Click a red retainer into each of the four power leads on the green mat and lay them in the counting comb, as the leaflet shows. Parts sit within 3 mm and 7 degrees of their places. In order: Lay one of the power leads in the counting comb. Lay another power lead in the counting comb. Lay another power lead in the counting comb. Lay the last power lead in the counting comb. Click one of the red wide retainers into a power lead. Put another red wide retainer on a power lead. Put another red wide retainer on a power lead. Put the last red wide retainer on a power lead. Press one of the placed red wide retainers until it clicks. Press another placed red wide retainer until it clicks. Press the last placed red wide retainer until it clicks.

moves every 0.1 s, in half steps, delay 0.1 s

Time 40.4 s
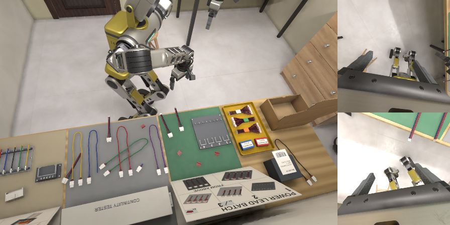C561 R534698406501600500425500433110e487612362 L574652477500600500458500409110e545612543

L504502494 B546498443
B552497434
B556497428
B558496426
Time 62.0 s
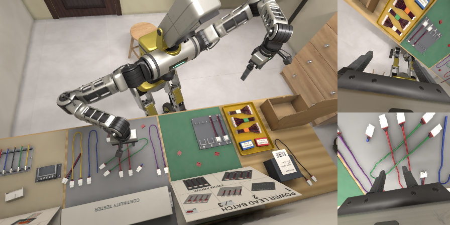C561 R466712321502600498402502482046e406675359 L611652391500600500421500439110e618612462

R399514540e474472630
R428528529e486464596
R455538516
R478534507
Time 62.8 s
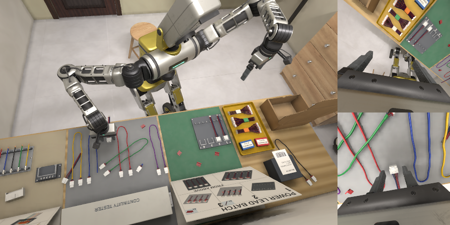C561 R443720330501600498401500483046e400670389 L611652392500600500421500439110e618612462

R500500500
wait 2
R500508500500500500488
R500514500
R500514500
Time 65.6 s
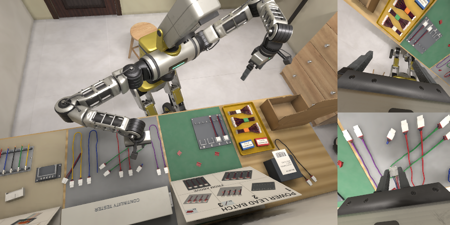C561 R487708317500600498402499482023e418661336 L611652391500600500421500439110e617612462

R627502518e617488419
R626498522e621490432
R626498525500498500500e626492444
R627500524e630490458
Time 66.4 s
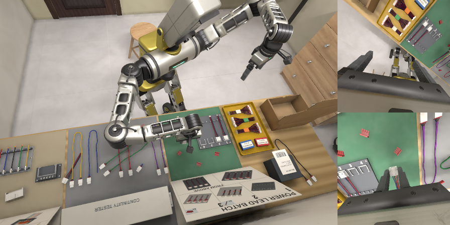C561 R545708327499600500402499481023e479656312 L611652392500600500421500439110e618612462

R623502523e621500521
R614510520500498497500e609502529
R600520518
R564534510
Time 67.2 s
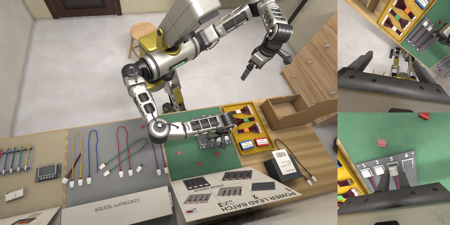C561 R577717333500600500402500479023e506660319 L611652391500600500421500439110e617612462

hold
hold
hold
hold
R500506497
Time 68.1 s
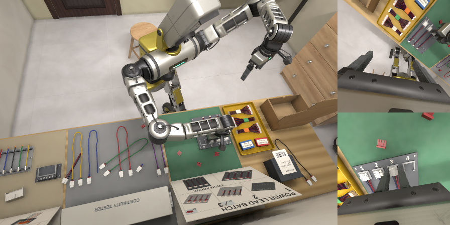C561 R577720332500600500402500479023e506662319 L611652392500600500421500439110e618612462

R500510500
hold
hold
R500502500500500500511
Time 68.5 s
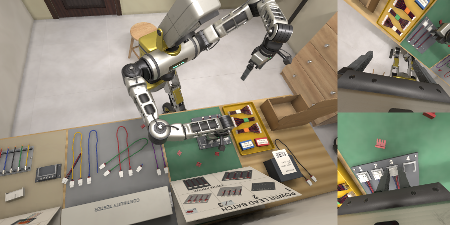C561 R577721332500600500402500479023e506662319 L611652392500600500421500439110e618612462

hold
hold
hold
R500496500
R500484500
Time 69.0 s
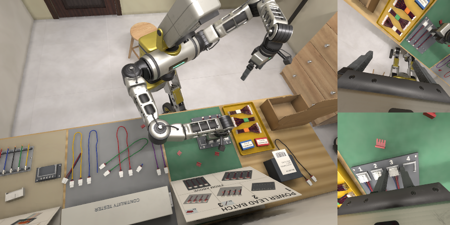C561 R577722332500600500402500479034e506663319 L611652392500600500421500439110e618612462

R494468497
R468458490500502500500
R438456482500506500497
R407468469500508500500e409480469
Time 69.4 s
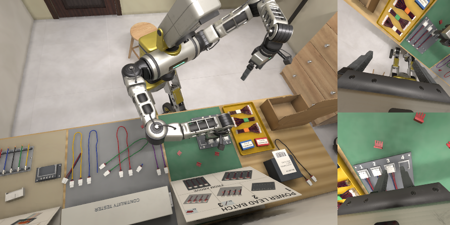C561 R573715331500600500402500480034e504660318 L611652392500600500421500439110e618612462

R382484463500510500500e384486470
R371496461501512501500e369496478
R369500459501512501500e368502491
R369502459499510501500e367504503
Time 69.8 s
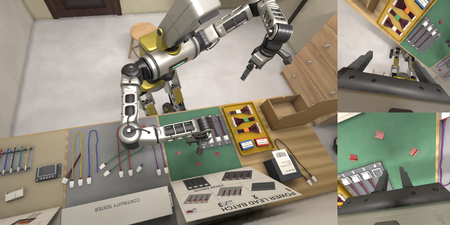C561 R548711323501600500401500487031e480657312 L611652391500600500421500439110e618612462

R369502459499510501500e366504516
R369502459501512501500
R369502459501512501500
R369500459500512503500
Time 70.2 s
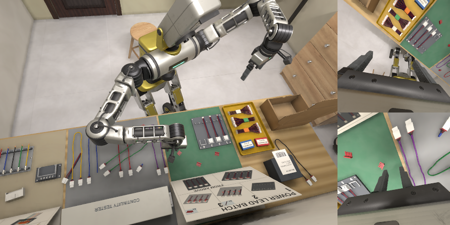C561 R520711315501600499400501496031e451658315 L611652391500600500421500439110e618612462

R369500459499510501500
R372500459499510501500
R372500459499512501500
R371500458499512501500
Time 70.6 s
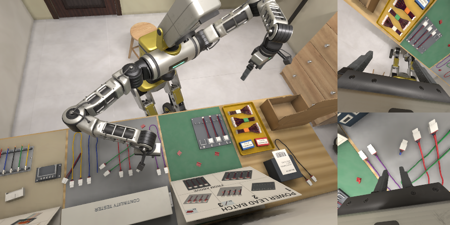C561 R492711306500600498400500504031e426660329 L611652392500600500421500439110e618612462

R369502459500512500500
R369500459500512500500e448506569
R372500459500510503500e460510561 Le499502499
R372500459500510503500e471510552
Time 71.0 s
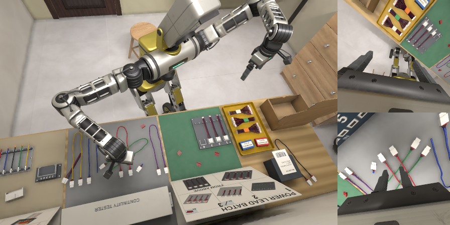C561 R460711297500600499401500513031e410662348 L611652392500600500421500439110e618612462

R372500459499512501500
R371500461499512501500
R371500458499510501500
R371500458499510501500
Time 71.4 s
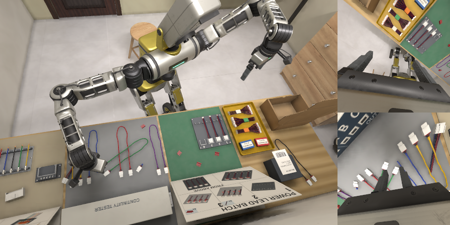C561 R436711289500600498402500520031e406662355 L611652392500600500421500439110e618612462

R373502458499512501500e503504500
R384504462499512501500
R398510467499508501500
R424522474499506501500
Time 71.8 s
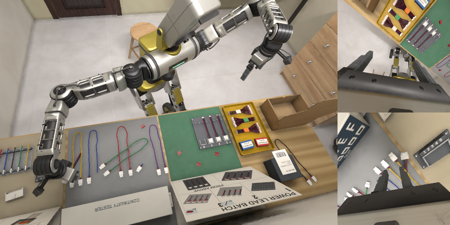C561 R407712281500600498404501529031e407662354 L611652392500600500421500439110e618612462

R450532481499504501500
R478530488
R494522495
R501512499
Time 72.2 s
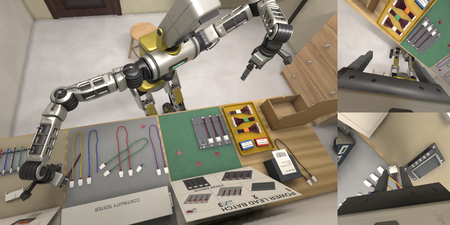C561 R400718279500600498405500530031e408662352 L611652392500600500421500439110e618612462

hold
hold
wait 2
R501500501
R503500503
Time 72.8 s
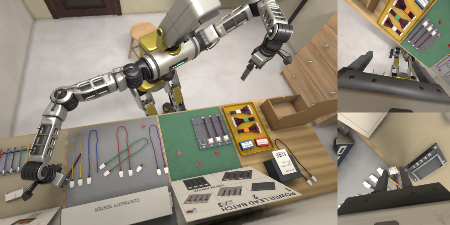C561 R400719279499600497405500531031e408662352 L611652392500600500421500439110e618612462

R504502504500498500500
R503504506500498500497
R502510504
R500516503
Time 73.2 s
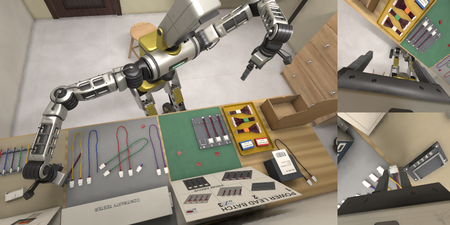C561 R401719279499600497404500530028e407662353 L611652392500600500421500439110e618612462

R500518500
R500514500
R500508500
hold
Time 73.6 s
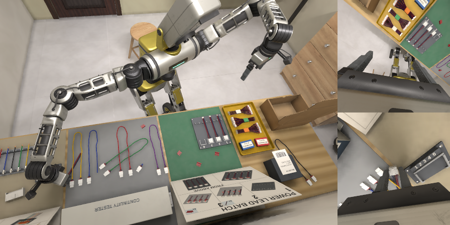C561 R401722280499600497405500530028e407662353 L611652392500600500421500439110e618612462

hold
R500504500501500501472
hold
hold
hold
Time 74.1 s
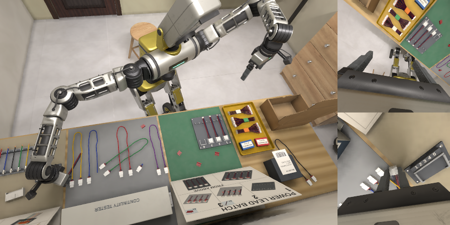C561 R401722279499600498405500530023e407662353 L611652392500600500421500439110e618612462

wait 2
R500502497499500501500
R497500492
R494500483497500500500
R493498478497500500500
R490496472496500502500
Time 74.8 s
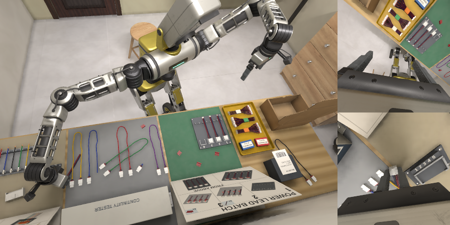C561 R400722277499600496405500530023e408662350 L611652392500600500421500439110e618612462

R487496469496500502500
R489496471
R490496475496500502500
R495498485
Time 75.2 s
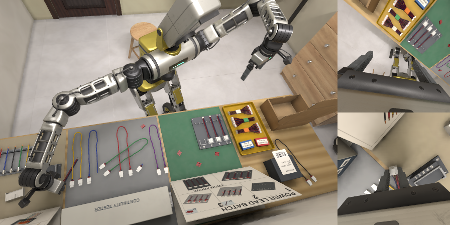C561 R398722271498600494405500530023e411662346 L611652391500600500421500439110e618612462

hold
R500500500
hold
hold
R494498489
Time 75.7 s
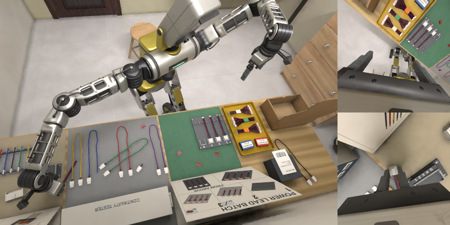C561 R398721270497600493405500530023e412662345 L611652392500600500421500439110e618612462

R489494479496500502500
R486490468492500503500
R481484464487500505500
R484478464482500505500
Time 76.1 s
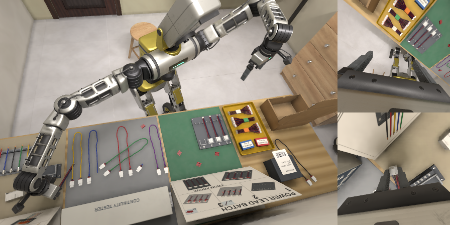C561 R395720265496599489405500530023e414661342 L611652392500600500421500439110e618612462

R484472467479500505500
R485468472478500507500
R488468478479500508500
R495466485
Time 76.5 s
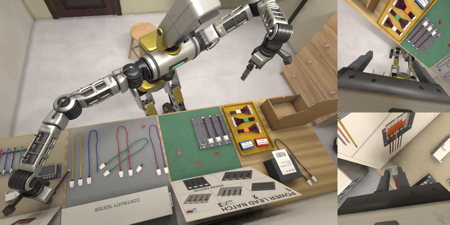C561 R392714258492596474405500530023e414661342 L611652391500600500421500439110e618612462

R501466490499500499500
R508470497511500497500
R516474506521500495500
R529484518525500493500
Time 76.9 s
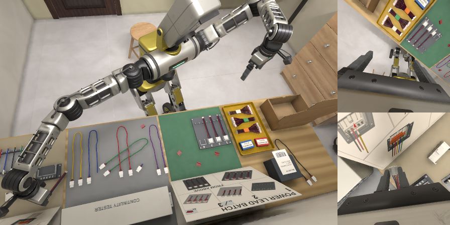C561 R393706257493597478404500529023e417660338 L611652392500600500421500439110e618612462

R534492525525500493500
R531498525521500495500
R528500520515500495500
R516502512
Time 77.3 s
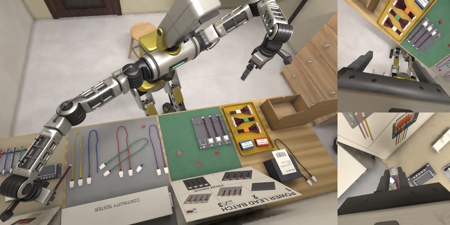C561 R399705262497600492404499530023e419660335 L611652391500600500421500439110e618612462

hold
hold
R500500500
hold
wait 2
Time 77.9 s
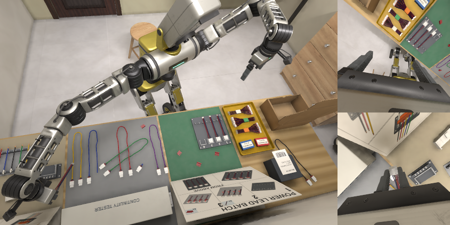C561 R400705263498600494404500529023e419660335 L611652392500600500421500439110e618612462

R510500504
R524500509500498500500
R546500520500496500500
R569500528501494499500
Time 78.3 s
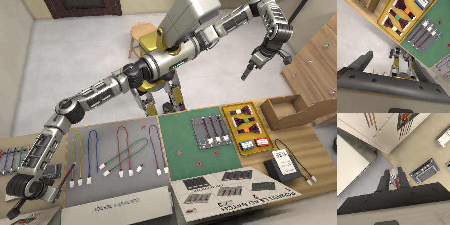C561 R404705264498600494404499529023e418660337 L611652391500600500421500439110e618612462

R594502539501492499500
R614502547503490497500e477510531 Le501500499
R621502551504488498500
R623500549503488497500
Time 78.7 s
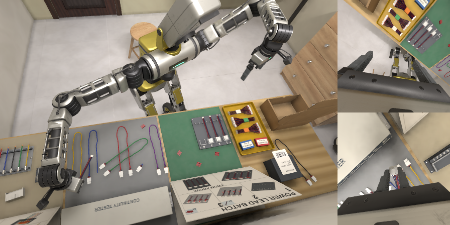C561 R425705272498600494403500522023e412661345 L611652392500600500421500439110e618612462

R623502552503490500500
R624500551501490499500
R623502549503488497500
R623502549503488497500
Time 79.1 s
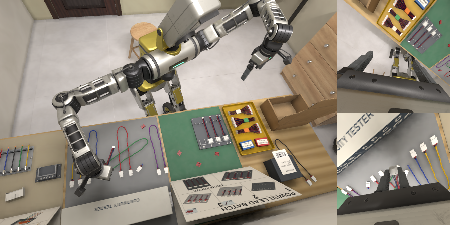C561 R451706283499600495401499515023e411661346 L611652392500600500421500439110e618612462

R623502549503488500500
R623500549503490500500
R623500549501490499500
R623502549501488499500
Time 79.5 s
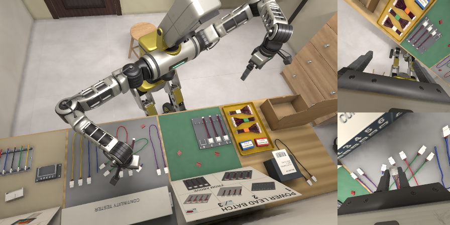C561 R477706294499600497400499507023e417660338 L611652392500600500421500439110e618612462

R623502549501488499500e567486442 Le500500500
R621502548501490499500
R620500550501490499500
R620502550503488500500
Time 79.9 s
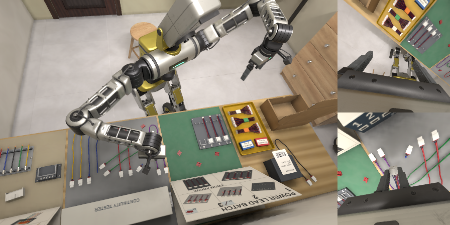C561 R503707304499600497400499499023e431658325 L611652392500600500421500439110e618612462

R620502550503488500500
R621502551501490499500e611490461
R621500551501490499500e618484472
R621500548501488499500
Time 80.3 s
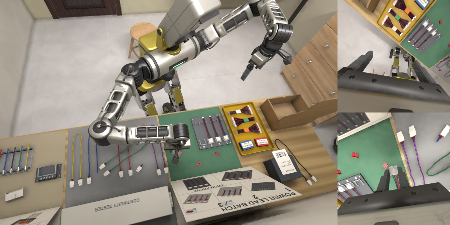C561 R529707315499600499400499490023e454656314 L611652391500600500421500439110e618612462

R620502547501488499500
R618504548501490499500
R610510546501492499500
R597518539501492499500
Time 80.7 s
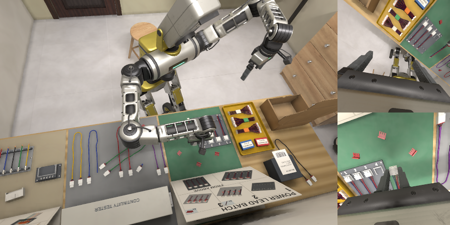C561 R557708326499600500402499482023e487655313 L611652392500600500421500439110e618612462

R563534525501494499500
R530546511e529514507
R509540502e507512501
R501524499
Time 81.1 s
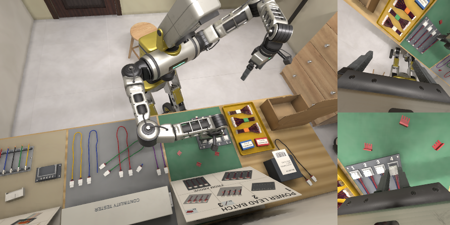C561 R566715330499600500402499479023e496657315 L611652391500600500421500439110e618612462

R499512499
hold
R499500499
hold
hold
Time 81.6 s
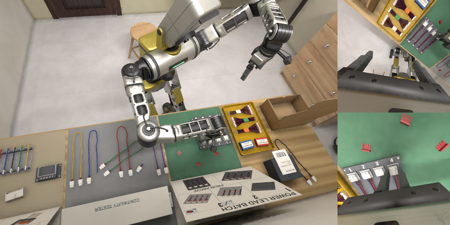C561 R566717330500600500402500479023e496659315 L611652392500600500421500439110e618612462

R500504500500498500500
R499508501
R499512501
R500512500
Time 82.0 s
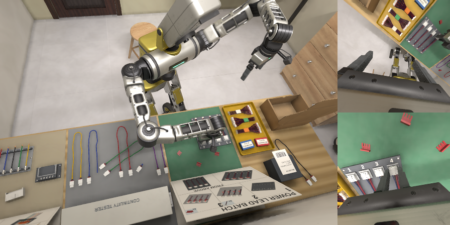C561 R566719330500600500402500478023e496659315 L611652392500600500421500439110e618612462

R500510500
R500508500
hold
hold
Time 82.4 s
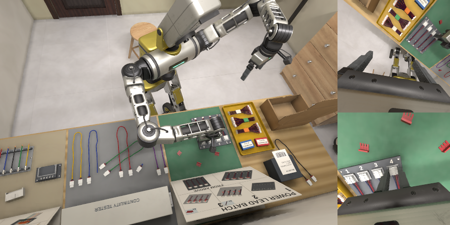C561 R566720330500600500402500479023e496660315 L611652392500600500421500439110e618612462

hold
R500500500500500500511
hold
hold
hold
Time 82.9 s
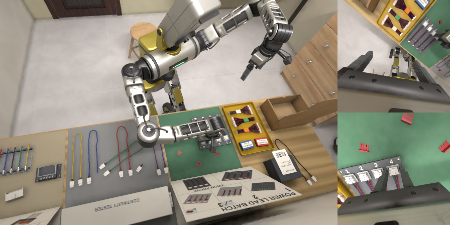C561 R566720330500600500402500478034e496661315 L611652392500600500421500439110e618612462

R500494500
R500482500
R507466495500504500500
R522456485500514500500
R541462473500526500512
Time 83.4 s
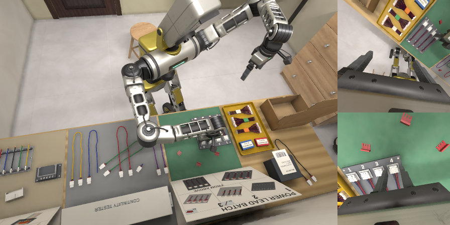C561 R567717329500600500402500480034e496659315 L611652392500600500421500439110e618612462

R560480460500536500500
R566498454500540500500
R562514456499540499500
R547528467499530499500
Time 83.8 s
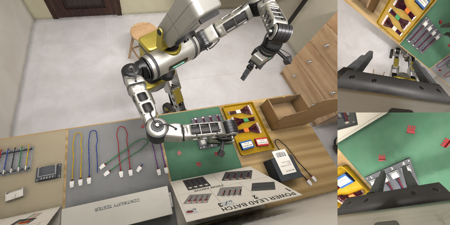C561 R578712322500600501400500503046e506657319 L611652392500600500421500439110e618612462

R529542480499518499500
R512542492e516516506
R504528498e507504501
R501514499e500500500
